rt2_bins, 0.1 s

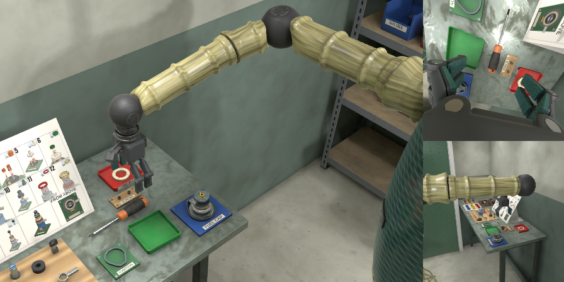R 823 -236 152, 0 -1 -100, 81 -59 0, 104. Camera 411 780 1201, 14 -75 -64, -98 -22 4

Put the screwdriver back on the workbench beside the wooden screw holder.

0 129 128 136 128 128 128 0
